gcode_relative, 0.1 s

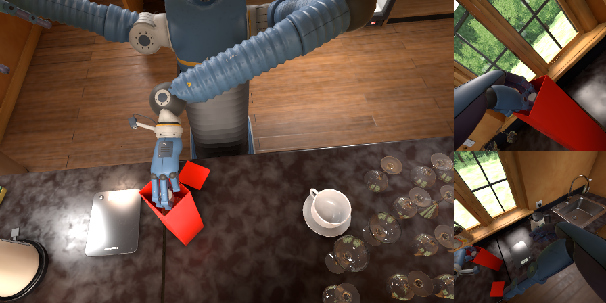R 490 -407 530, 42 61 -67, 63 -73 -26, 116, tips 15 -27 139, 23 111 142, 6 111 142, -11 111 137. L 771 -133 273, 40 -3 -92, -91 7 -40, 32, tips 15 -20 146, 25 -68 143, 6 -66 143, -9 -36 58. Camera 1055 21 956, -50 0 -87, 8 100 -4

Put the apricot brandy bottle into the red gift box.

T1 G91 G1 X0.3 Y-0.1 Z-0.2
T2 G91 G1 X0.0 Y0.0 Z0.0 A0.0 B0.0 C0.0 S31.1
T2 M100 (thumb) 0.0 1.1 0.0
T2 M100 (index) -0.6 -1.0 -0.3
